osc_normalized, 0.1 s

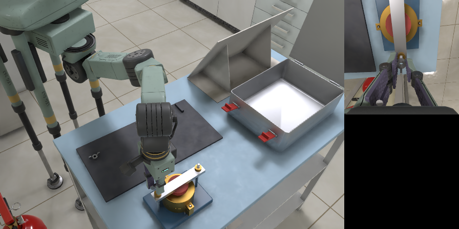R 776 -302 164, 0 0 -100, 89 -45 0, 15. Base. Camera 1025 -643 862, -36 59 -72, 85 53 1

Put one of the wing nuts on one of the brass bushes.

[0.001, 0.000, -0.011, 0.000, 0.000, 0.000, 1.00, 0.000, 0.000, 0.000]
